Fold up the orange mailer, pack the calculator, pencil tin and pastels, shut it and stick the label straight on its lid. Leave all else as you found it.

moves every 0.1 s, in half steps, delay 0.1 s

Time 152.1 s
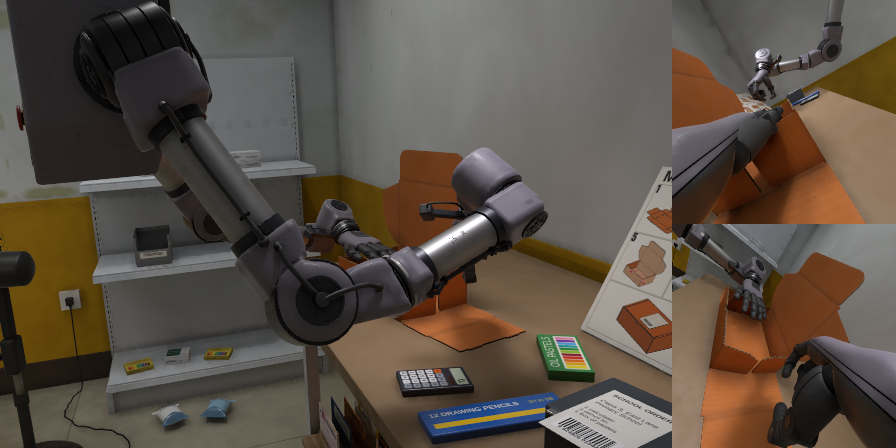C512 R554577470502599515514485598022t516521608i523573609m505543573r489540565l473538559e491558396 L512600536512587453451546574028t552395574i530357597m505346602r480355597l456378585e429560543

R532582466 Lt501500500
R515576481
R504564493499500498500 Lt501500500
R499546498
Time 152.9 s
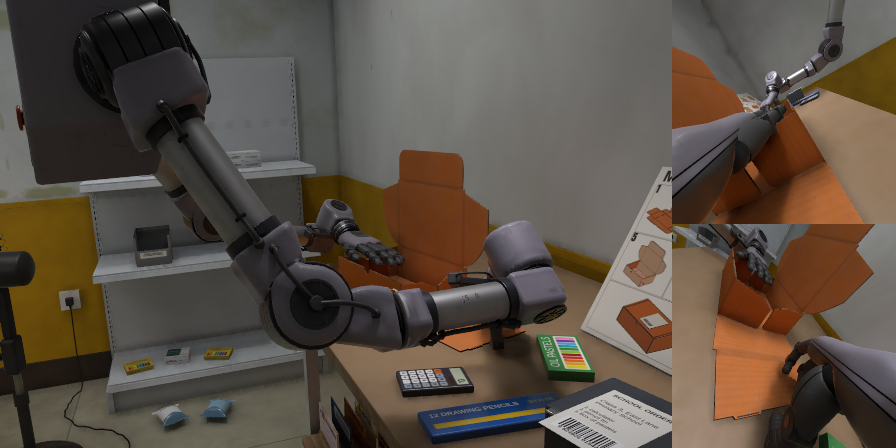C512 R561600463502599515515485598033t515513611i524580613m505544574r489540566l473538560e489560396 L512600536511587453451546574030t557397575i530357597m505346602r480355597l456378585e429560543

R491502511 Lt499500500l500501501
Ll500500501
Lt499499500
Lt499499500l500501501
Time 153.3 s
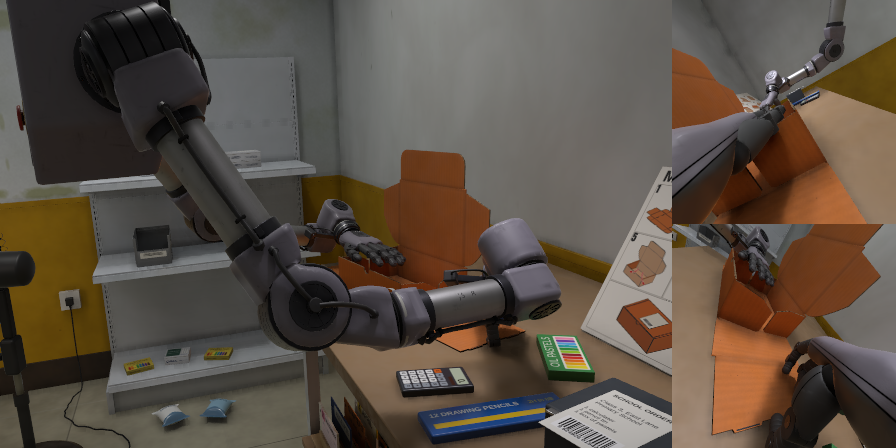C512 R560600464502599515515485598034t514512611i524580613m505544574r489540566l473538560e489560396 L512600536511587453451546574029t555396574i530357597m505346602r480355597l456379586e429559543

Lt499500500l500499500
Rt503501500 Lt499500500
Rt503502500
R495500504 Lt499500501
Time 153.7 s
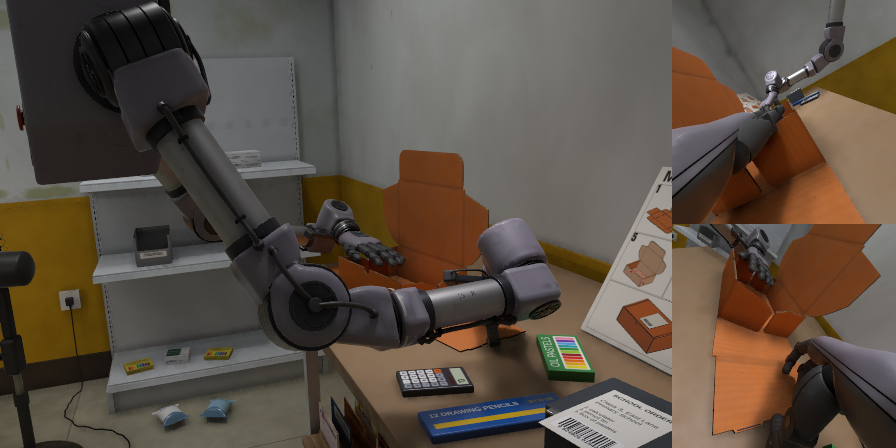C512 R560599465502599515515485598034t514512611i524580613m505544574r489540566l473538560e489560397 L512600536511587453452547574029t554396574i530357597m505346602r480355597l456378585e429560543

R493488504502498501500t503502500 Ll500501501
R493474506502496501500 Lt500500501
R492460508500494500500 Lt501501501l500501501
R489454513500494500500t504503499 Ll500500499
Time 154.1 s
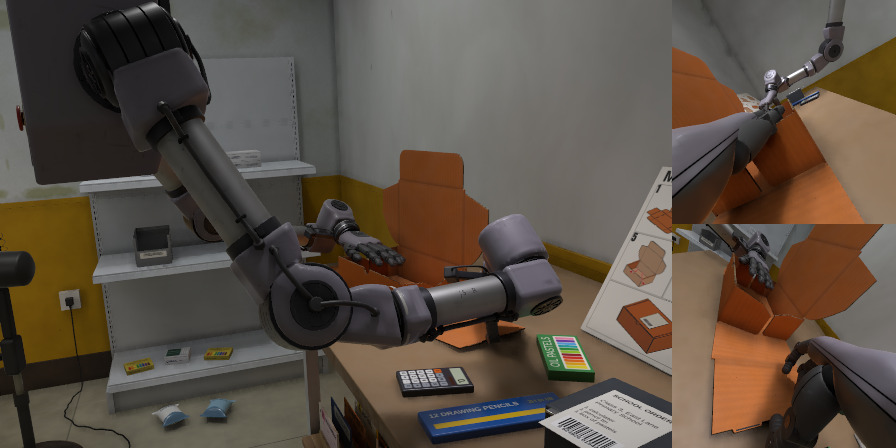C512 R560596465502599515513485598034t514512612i524580613m505544574r489540566l473538560e490559396 L512600535511587453452547574029t556396574i530357597m505346602r480355597l456378586e429560543

R486448518 Ll500499499
R484444523501496502500 Ll500499498
R478440531501494502500t503503499
R474440541t503503499 Lt499500500
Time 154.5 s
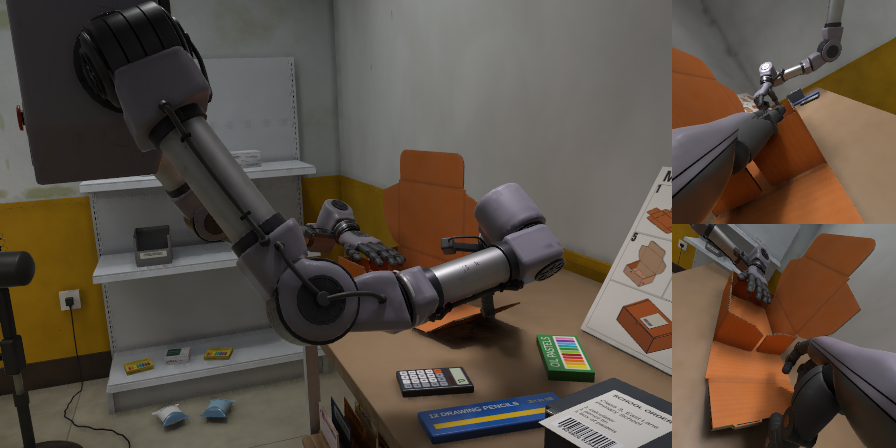C512 R558585469501599515509485598033t516513611i524580613m505544574r489540566l473538560e492558398 L512599535511587453451546574030t556397575i530357597m505346602r480355597l456378585e429559543

R468440548500496500500 Ll500500501
R464446556500494500500 Lt499499500l500500501
R465460560501494502500 Lt499499500
R463474560501496502500 Lt499499500l500499499
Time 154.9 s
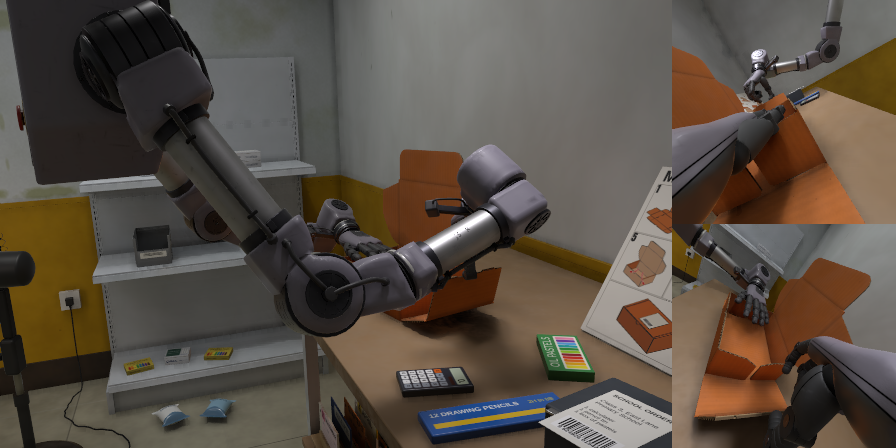C512 R551573479501599515505485599032t517514611i524580613m505544574r489540566l473538560e493559407 L512599536511587453451546574030t557396574i530357597m505346602r480355597l456378585e429560543

R463480562500496500500t501501500
R463486562500494500500t500501500 Ll500499498
R462492565t499500501 Lt497499501l500501500
R460500565501496502500t498499501 Lt499500501
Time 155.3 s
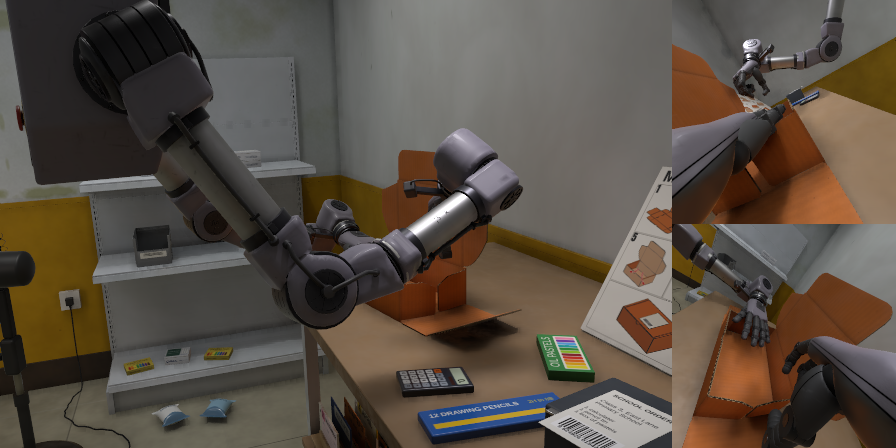C512 R544569493500599515502485599032t518515611i524580613m505544574r489540566l473538560e490561420 L512600536511587453451546574029t556396574i530357597m505346602r480355597l456377585e429560543

R460506565500494500500t498499500 Lt498500501l500500499
R465514560500494500500t499499500 Lt496499501
R468524550500494500500 Lt498500501
R475528538 Ll500498496
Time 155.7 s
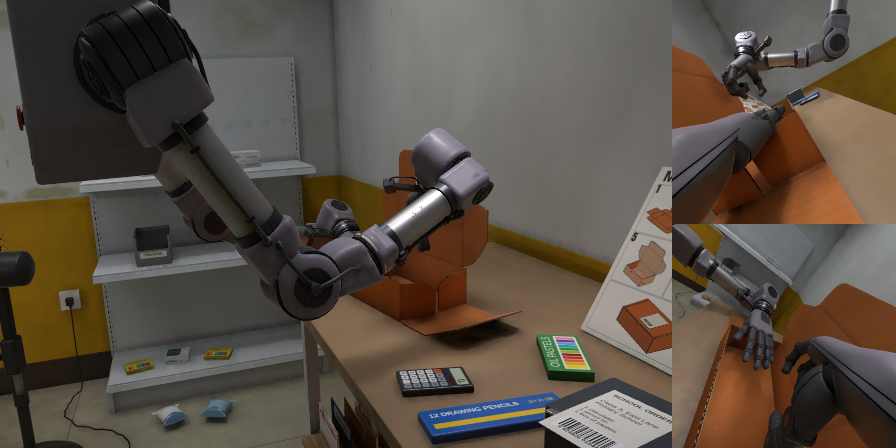C512 R537571505499599515498485599033t516514611i524580613m505544574r489540566l473538560e485562429 L512600536511587453451546574029t555396574i530357597m505346602r480355597l456380588e429560543

R484528525502496499500 Ll500498496
R495508504502496499500 Lt501501500l499498495
R507474479 Ll499497494
R520442459500496500500 Ll499497494
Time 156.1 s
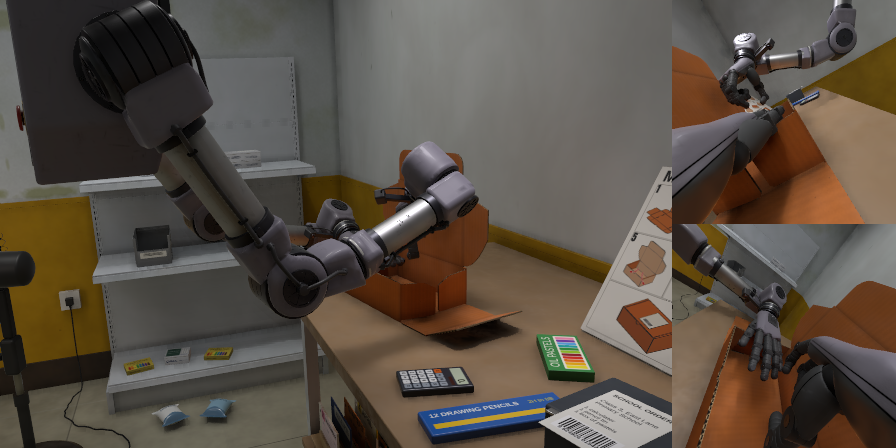C512 R533574510499599516495484599033t516514611i524580613m505544574r489540566l473538560e483562433 L512600536511587453451546574029t554396574i530357597m505346602r480355597l456378585e429559543

R529432440500492500500 Ll499496493
R531444427501488502500 Lt503501501l500499498
R534462414501484502500 Lt503501501l500501501
R538480406501482502500 Lt501500500
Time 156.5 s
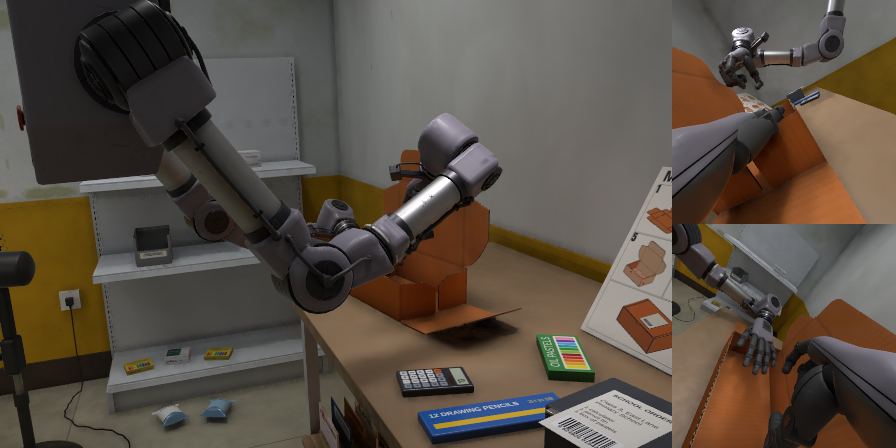C512 R540562497498599516489484598033t516514611i524580613m505544574r489540566l473538560e495557423 L512600536511587453451546574030t556396575i530357597m505346602r480355597l455375579e429559543

R539496402501482502500 Lt499500500l500501503
R537504404502484501500 Lt499500500
R535510403502484501500 Lt499500501l500501502
R535510403502482501500 Ll500501502
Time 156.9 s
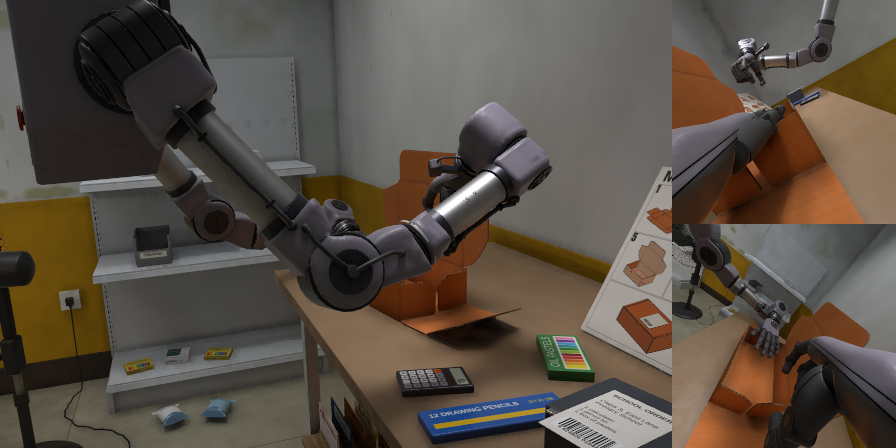C512 R548560478495598518477482596033t516514611i524580613m505544574r489540566l473538560e501553407 L512600536511587452451546574029t555396574i530357597m505346602r480355597l455376582e429559543

R534510401502482501500 Ll500501502
R533508412502484499500
R526508428500488500500 Lt499500500l500501501
R519506449500492500500 Ll500501501
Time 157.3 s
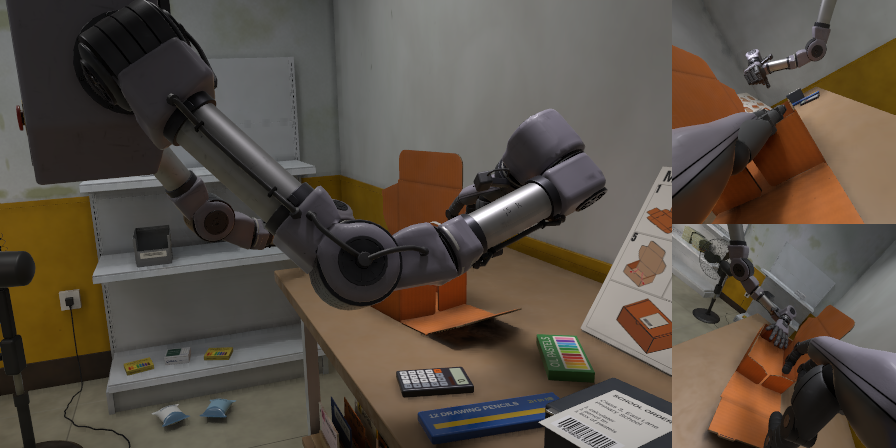C512 R555562458493598519465480592033t516514611i524580613m505544574r489540566l473538560e505547396 L512600536511587452451546574030t556396575i530357597m505346602r480355597l456377584e429559543

R513504463500494500500 Lt499500500
R506502477500496500500 Ll500501501
R503502489 Lt499500500
R499502496
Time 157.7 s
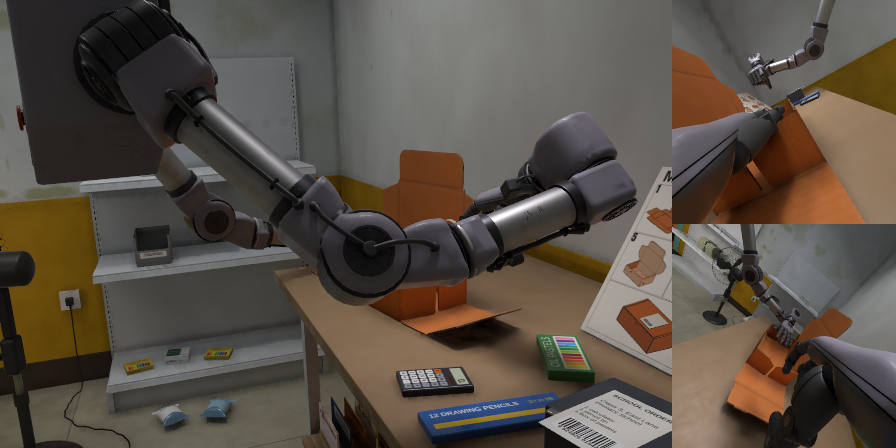C512 R558562452492598519462479590033t516514611i524580613m505544574r489540566l473538560e506545393 L512600536511587452451546574029t554396574i530357597m505346602r480355597l456378585e429559543

Lt499500500
hold
Lt501500501
Ri500501501m500500501
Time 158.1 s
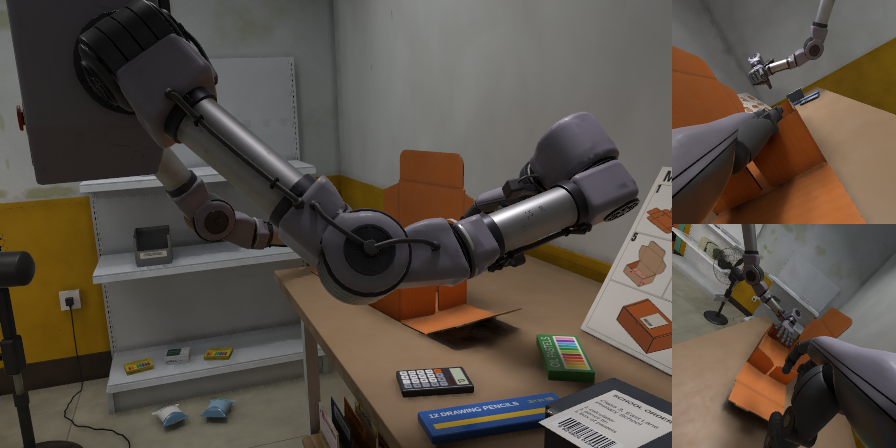C512 R558563452492598519462479590033t516514611i524580613m505544574r489540566l473538560e506545393 L512600536511587453451546574028t552395574i530357597m505346602r480355597l456379586e429559543

Rt500496505i500506507m500500510r500499504
Rt499488512i501515512m500507530r500500523l501497512 Lt501501500
R499500498t499479511i502519510m500535546r499524549l499508536 Lt502501500
Rt500480505i501514504m500555537r496552550l493539547
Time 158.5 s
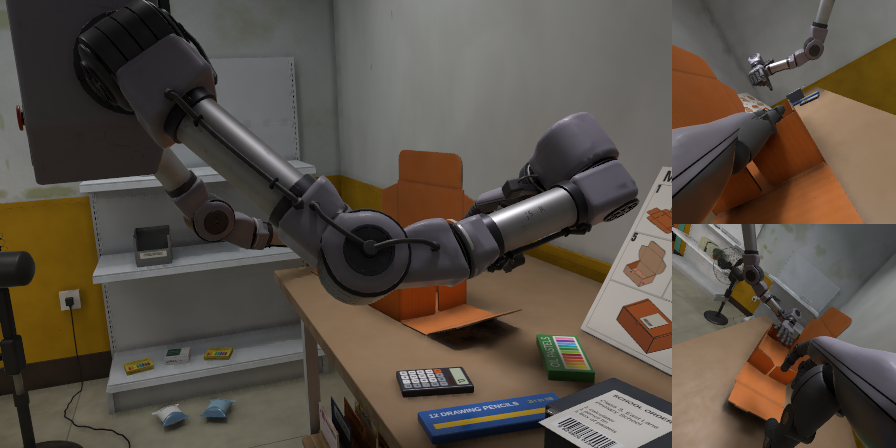C512 R558563452492598519462479590049t515505621i525593624m505546597r489538582l474535568e506545393 L512600536511587452451546574029t555396574i530357597m505346602r480355597l456379586e429559543

Rm500547518r495563528l488559531 Lt501501501
Ri500504499m500526503r497537506l489552505 Lt501501501
Rt500498500m500513500r498517498l495523496
Rr499507499l498509497
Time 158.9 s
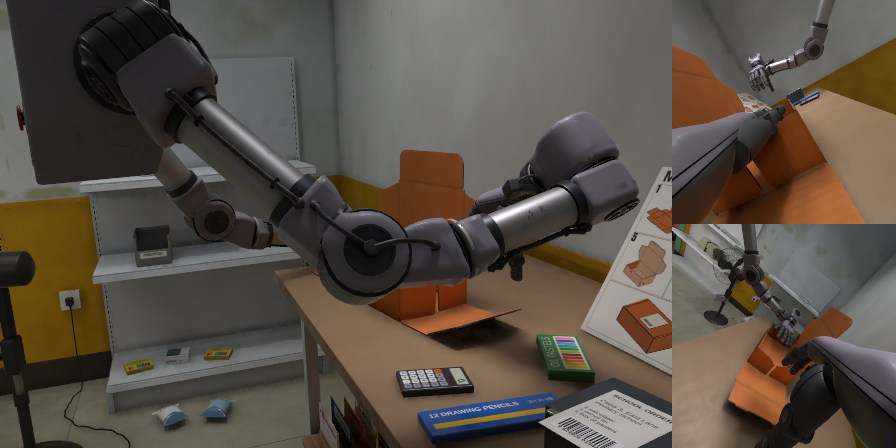C512 R558563452492598519462479590096t515488623i526605625m505602626r484601623l461597606e506545393 L512600536511587452451546574029t556396575i530357597m505346602r480355597l456379586e429559543

Ri500501500l499504498
Rl499504498 Lt501500500
hold
Rm500491500r500497500
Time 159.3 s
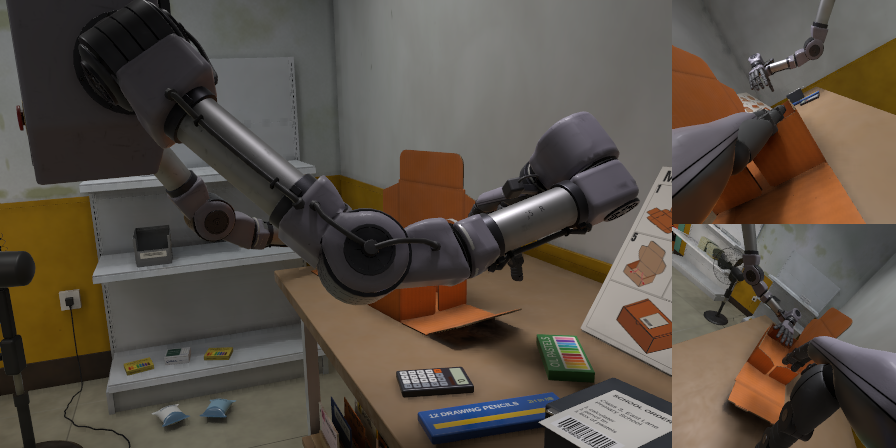C512 R558563452492598519462479590096t515488623i526606624m505606626r484606622l461600604e506545393 L512600536511587452451546574030t557396574i530357597m505346602r480355597l456379586e429559543

Rm500468493r502473499l502489504
Rm500443468r505445481l509458503
Ri500499500m500452453r504444456l512439479
Rm500476461r502466452l509453453
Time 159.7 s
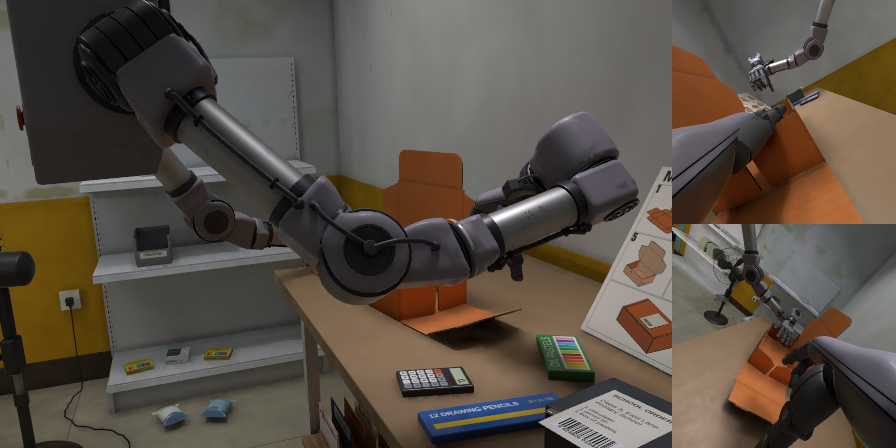C512 R558563452492598519462479590074t515488623i526605625m505549594r489550601l470556604e506545393 L512600536511587453451546574030t557396574i530357597m505346602r480355597l456379586e429559543

Rr500490469
Rm500499494r500498489
Rr500500494l500500495 Lt499500501
R500504500500502500500t500502500i499493501r500500496l500501497
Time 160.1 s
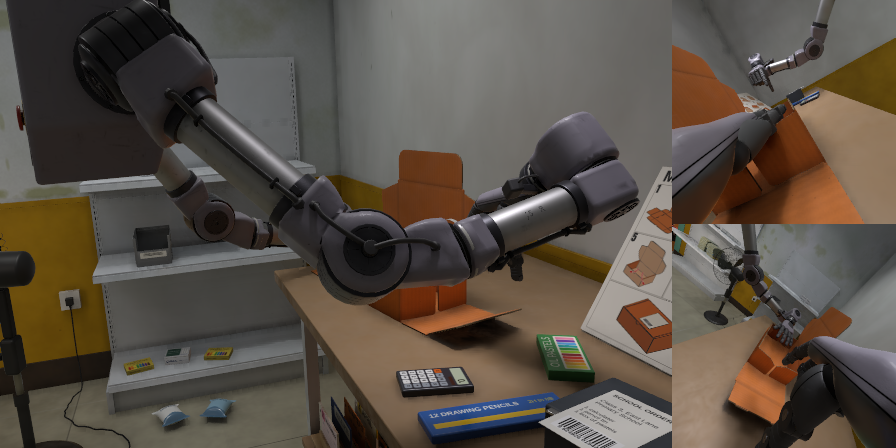C512 R558563452492598519462479590071t515488623i526604624m505543575r489540569l473536562e506545393 L512600536511587452451546574030t557396574i530357597m505346602r480355597l456379586e429559543

R502514506498510501500t500505501i499490501
R503528512498520501500t500508501i499489501r500500499 Lt498500501
R505538517498528501500t500510501i499490498
R505544519498534499500t500511500i499490493 Lt498500500
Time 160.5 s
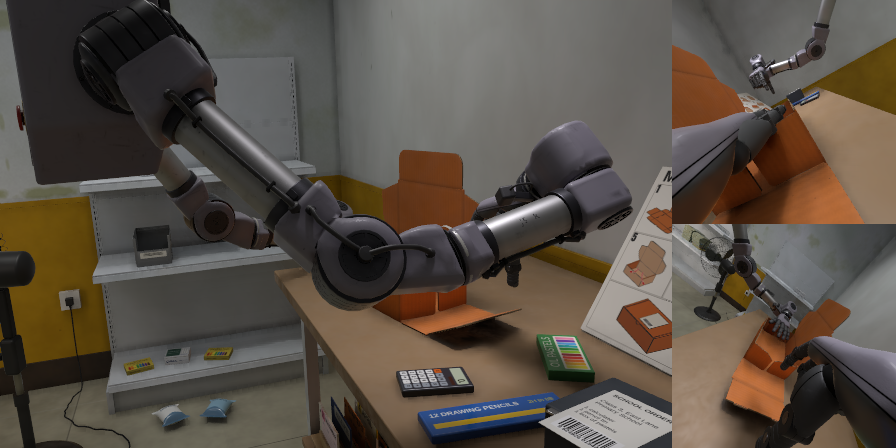C512 R559568454494598519474480594055t515497624i524591625m505543575r489540567l473537560e504548392 L512600536511587452451546574029t555396575i530357597m505346602r480355597l456379586e429559543

R506546521496536499500t500510495i499491490 Lt499500500
R503548520498536499500t500510490i500496493
R505548519498536499500t500505493i500496494 Lt499499500
R503550520498536499500t500504493i500498496
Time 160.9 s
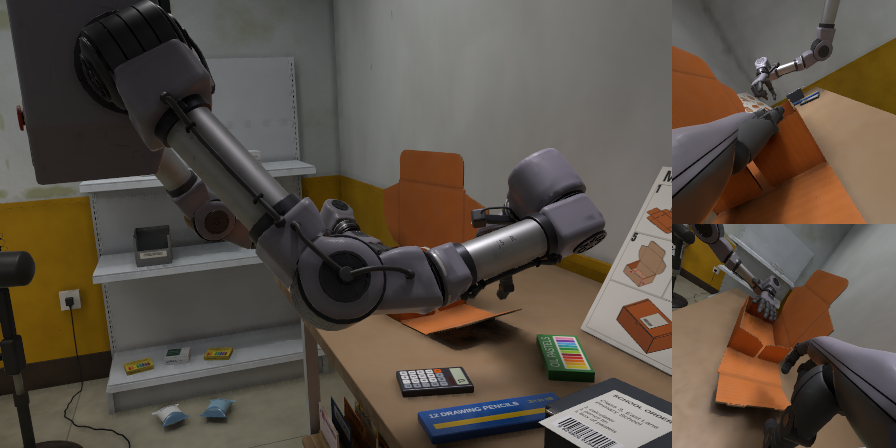C512 R560576458498598517496483598038t515509618i524582616m505543575r489540566l473537560e499551391 L512600536511587453451546574029t554396574i530357597m505346602r480355597l456379586e429559543

R503556520498530499500t500502499i500499500m500500499 Lt501500500
R500562516498522499500t500506499i500496499m500500498r500500498l500500498 Lt501501500
R499566513t500502497i500500499m500500499r500500499l500500499 Lt501501501
R496556507500504500500t500502499i500499499 Lt500501501
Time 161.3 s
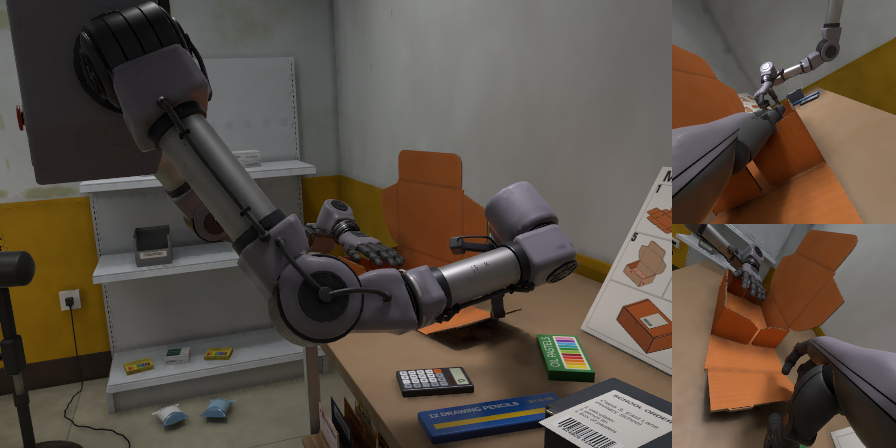C512 R561590462502599515515485598031t515514614i524577613m505543573r489540565l473537559e492557393 L512600536511587453451546574029t555396574i530357597m505346602r480355597l456379586e429559543

R491534511t500504499i500496499m500500498r500501498l500501499
R486506516500498500500t500499499i500501500m500500501r500500501l500500501
R485480521500492500500t500498498
R484462523500488500500 Lt499500500
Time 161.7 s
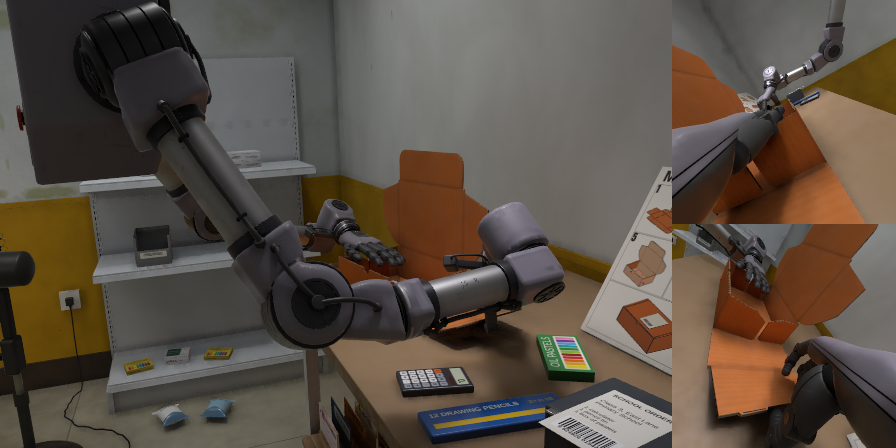C512 R560593465502599515515485598030t516515612i524577612m505543573r489540565l473538559e490559395 L512600536511587452451546574029t554396575i530357597m505346602r480355597l456379586e429559543

R480450526500490500500
R475444536500492500500 Ll500500501
R471446544500494500500
R468448550500496500500
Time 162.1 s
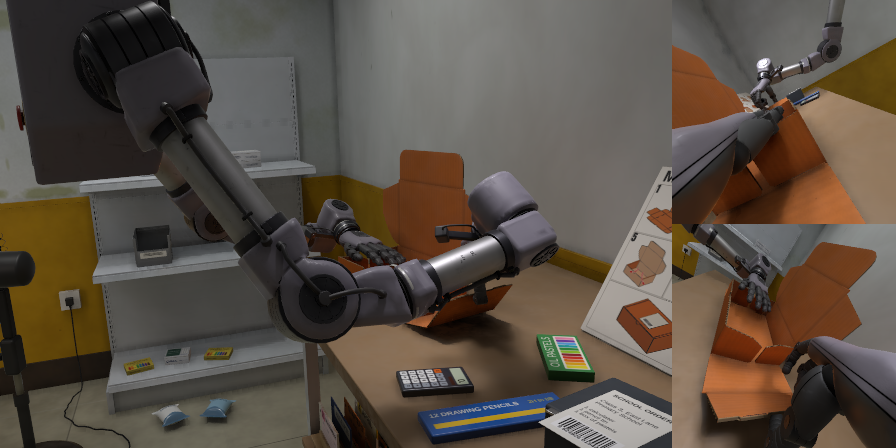C512 R555581473501599515507484599033t515513611i524579612m505543574r489540566l473537560e492559401 L512600536511587452451546574029t553396574i530357597m505346602r480355597l456378586e429559543

R466450555500496500500 Lt501500500l501502503
R465458560501494502500 Ll501503503
R462462565501494502500 Ll500499499
R461470567500494500500 Lt499500501l500497497
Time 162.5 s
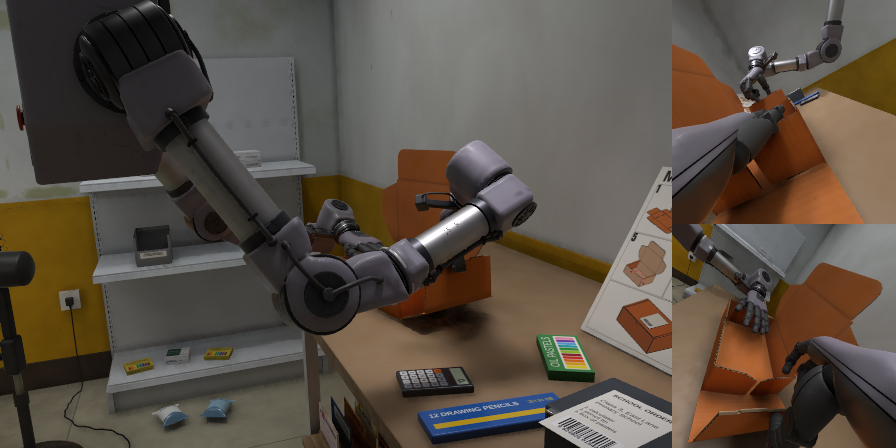C512 R549573484501599516504484599033t515513611i524579612m505543574r489540566l473537560e492560408 L512600536511587452451546574029t555396574i530357597m505346602r480355597l456381589e429559543

R459480568500494500500 Ll499496495
R457490568t501501500
R458504566501496502500 Ll500499499
R462514563501494502500 Lt501501501
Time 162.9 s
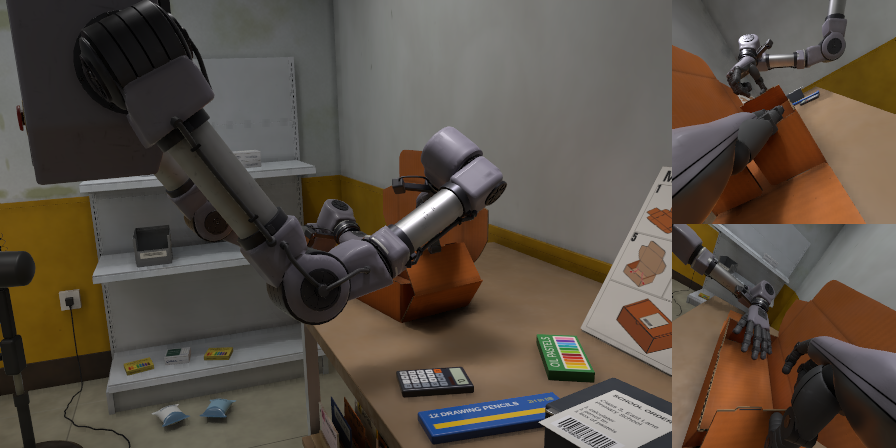C512 R539569500500599516500484599033t515513611i524579612m505543574r489540566l473537560e488562425 L512600536511587453451546574029t554395574i530357597m505346602r480355597l456377585e429559543

R466524555500494500500
R473528543500496500500 Ll500499499
R478532527500496500500t500501500 Lt501501500l501500500
R490518509500496500500
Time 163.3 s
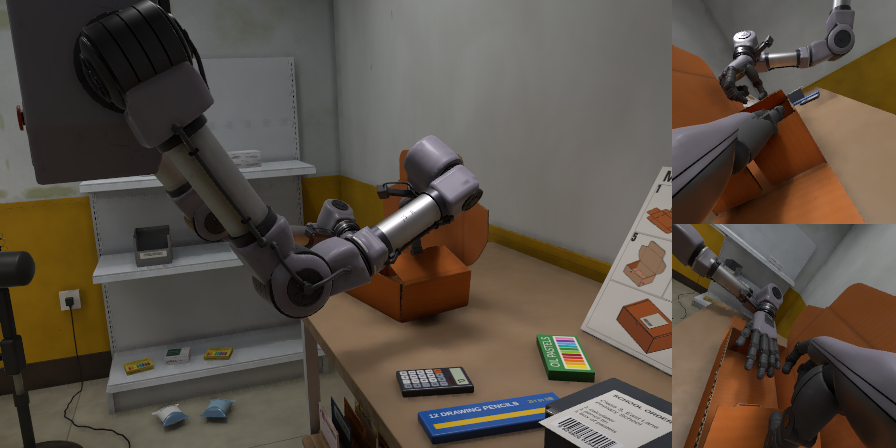C512 R534574510499599515496485599032t516514611i524579612m505543574r489540566l473537560e482563434 L512600536511587453451546574029t553396575i530357597m505346602r480355597l455376584e429559543

R504482484 Ll500500499
R517448464500496500500 Ll500500499
R526434443500492500500t500499500 Ll501501501
R532440429500488500500 Lt502500500
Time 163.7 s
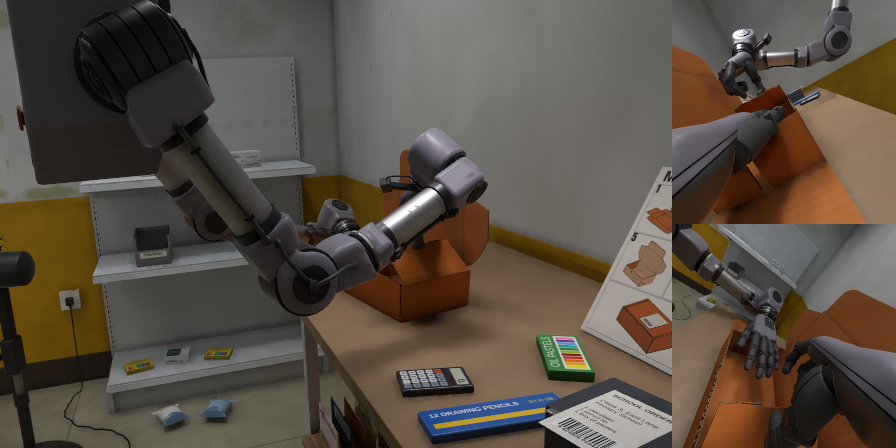C512 R537566504499599515493485599032t516514611i524579612m505543574r489540566l473537560e488560430 L512600536511587453451546574029t553396574i530357597m505346602r480355597l455377583e429559543

R534458416501486502500 Lt501500500
R537476409502484501500 Lt499500500l501501502
R536494405502482501500 Lt498500500
R536504405502482501500 Lt498500500
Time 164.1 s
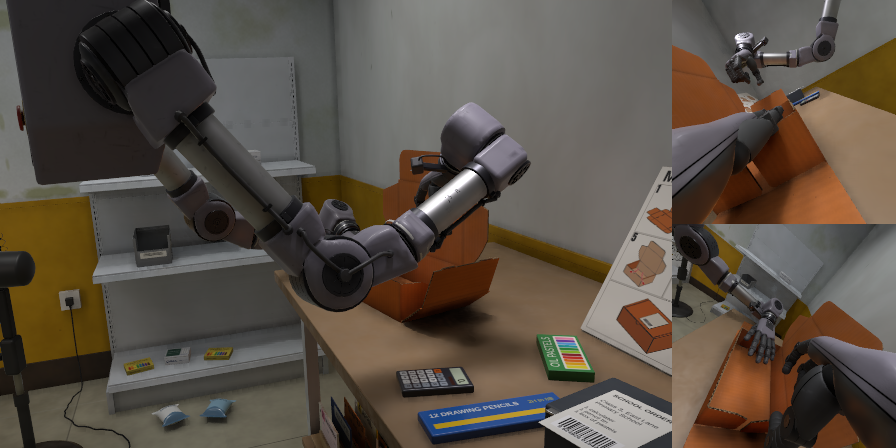C512 R545560486497599517482483597032t516514611i524579612m505543574r489540566l473537560e499555415 L512600536511587452451546574028t551395574i530357597m505346602r480355597l456378586e429559543

R535508403502484501500 Lt500500501
R534510401502484501500 Lt502501500
R534510401502482501500 Lt501500500
R534510407502484501500
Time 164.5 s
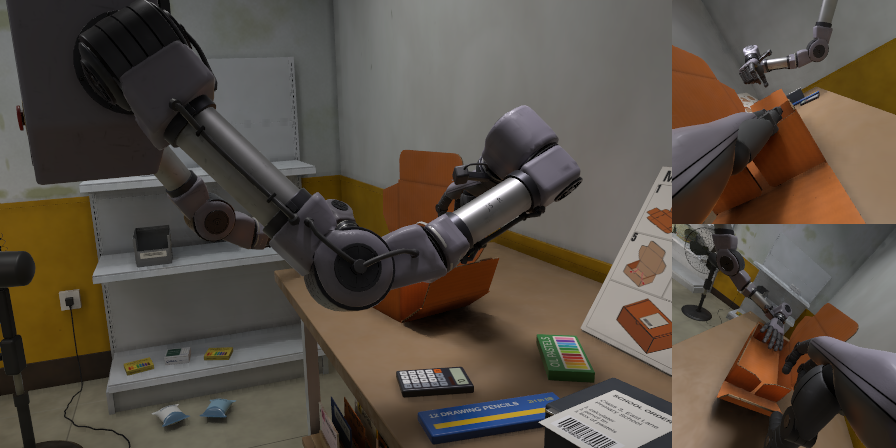C512 R552561466494598519470480593033t516514611i524579612m505543574r489540566l473537560e503550400 L512600536511587452451546574028t551395574i530357597m505346602r480355597l456378586e429559543

R526508424501488502500 Ll500500499
R519506443500490500500
R514504461500492500500 Ll500499499
R509504473 Ll500501501
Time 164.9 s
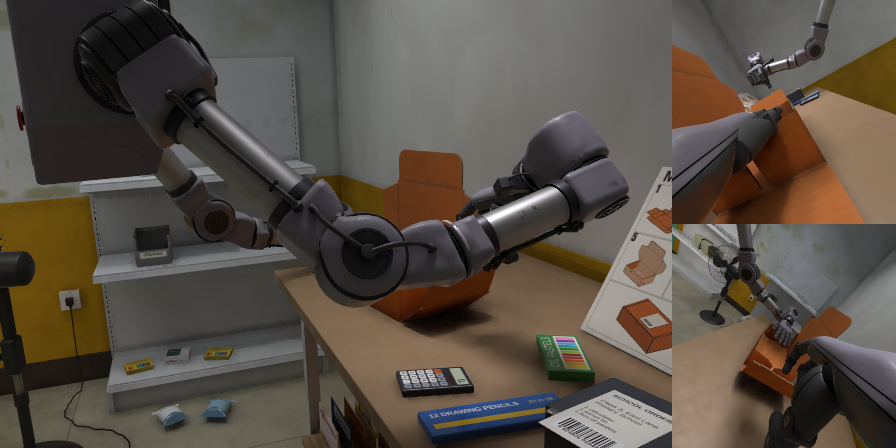C512 R557562453492598520463479590033t516514611i524579612m505543574r489540566l473537560e506546394 L512600536511587452451546574028t551395574i530357597m505346602r480355597l456378585e429559543

R503502487498498501500 Lt500501501l501501501
R498502494 Ll501500500
hold
R498502499
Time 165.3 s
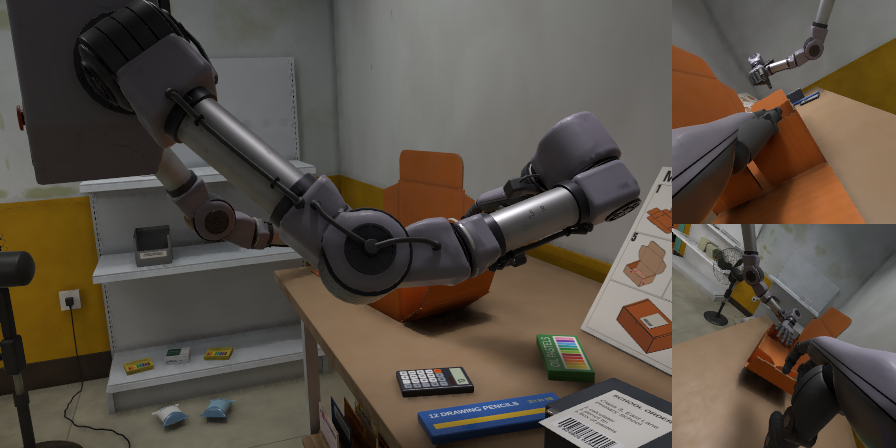C512 R558563451492598519462479590033t516514611i524579612m505543574r489540566l473537560e507545393 L512600536511587452451546574028t550395574i530357597m505346602r480355597l456378585e429559543

Ll500499500
Rt500497505i500505506m500500507r500500502
Rt500490511i501514512m500504524r501497516l501498508 Lt501500500
Rt500481512i502523510m500528544r499517544l500504532
Rt500479506i501516505m500552540r497549552l494532547
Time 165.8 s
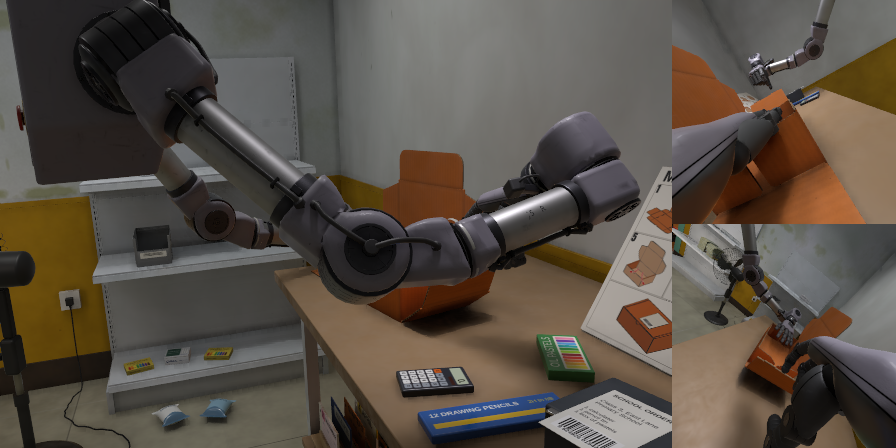C512 R558563451492598519462479590046t515506620i525591623m505545593r489537578l474535566e507545393 L512600536511587453451546574028t550395574i530357597m505346602r480355597l456377585e429559543

Ri501506501m500551523r495564534l487565532
Ri500500501r496549509l489555510
Rt500497500i500503500m500515500l494527495
Rm500508499l498508496
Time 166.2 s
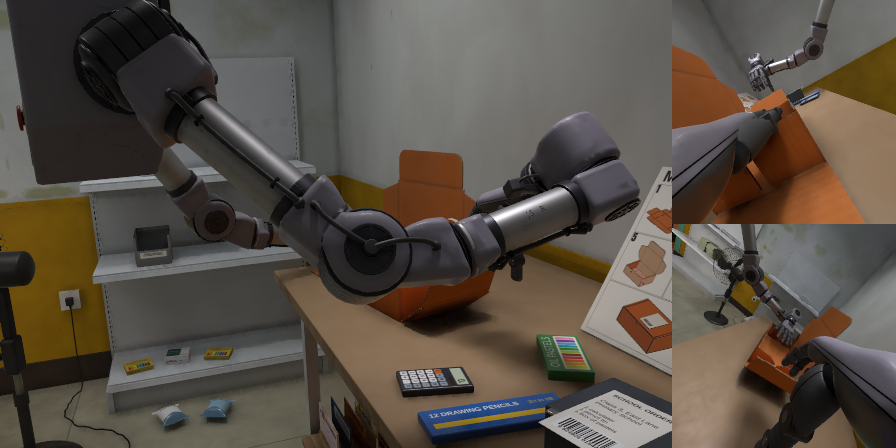C512 R558563451492598519462479590096t515489623i526603625m505600626r484602623l462595607e507545393 L512600536511587453451546574028t550395574i530357597m505346602r480355597l456377585e429559543

Rr500502499
Rr500501500
Rm500501500l499505498 Ll500500499
Ll500500499
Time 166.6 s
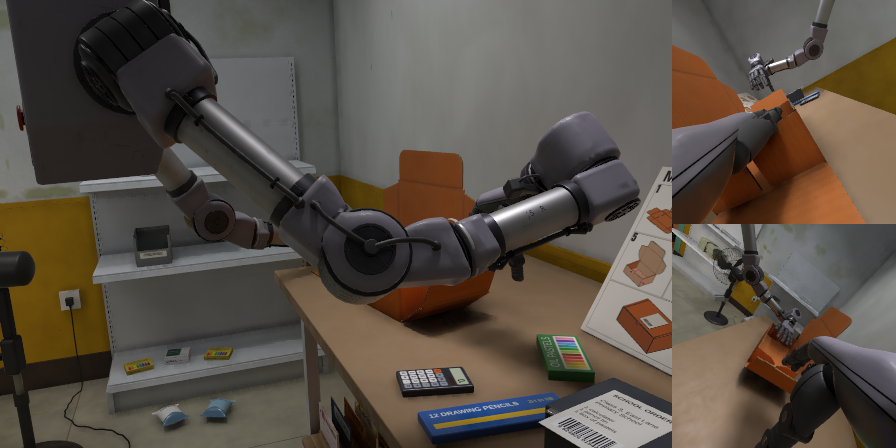C512 R558563451492598519462479590096t515487623i526604625m505606625r484606622l461599605e507545393 L512600536511587453451546574028t550395574i530357597m505346602r480355597l456377585e429559543

Ll501501500
Ll500499498
Ll500499497
Ll500497495
Ll500497494
Ll499496493
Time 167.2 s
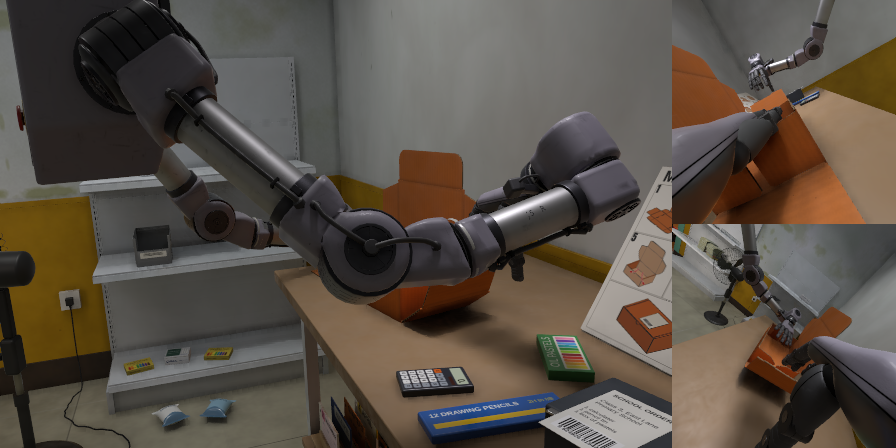C512 R558563451492598519462479590096t515487623i526604625m505606625r484606622l460602603e507545393 L512600536511587453451546574028t550395574i530357597m505346602r480355597l456379587e429559543

Ll499496493
Ll499496492
Ll499496492
Ll500496493
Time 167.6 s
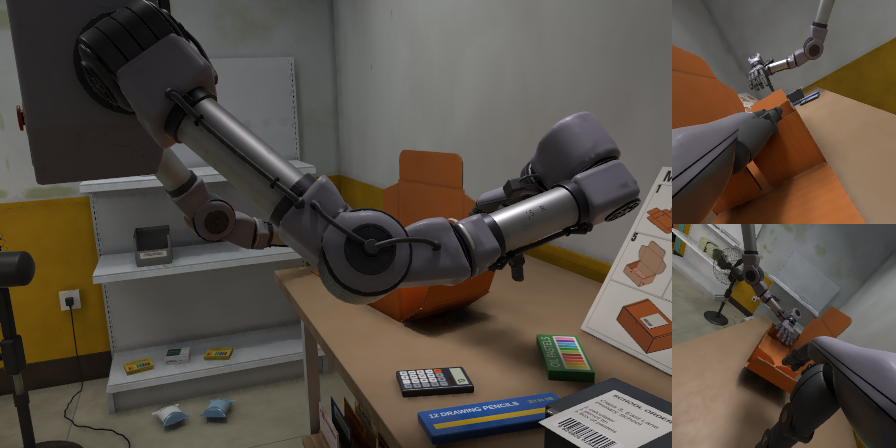C512 R558563451492598519462479590096t515487623i526604625m505606625r484606622l460602603e507545393 L512600536511587453451546574028t550395574i530357597m505346602r480355597l455375582e429559543

Ll500497493
Ll500497493
Ll500497493
Ll500498494
